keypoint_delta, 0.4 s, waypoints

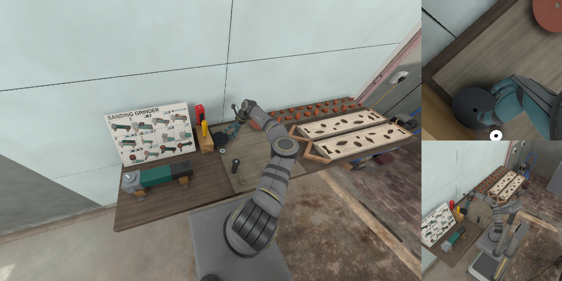R 96 624 584, -80 54 -25, 52 84 16, 40, tips 13 13 105, 18 66 105, 4 66 105. Base. Camera 675, 0 76 65, 100 0 0

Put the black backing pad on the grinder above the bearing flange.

R496504498502500502488484497t500506500i500495500m500495500 B500500500
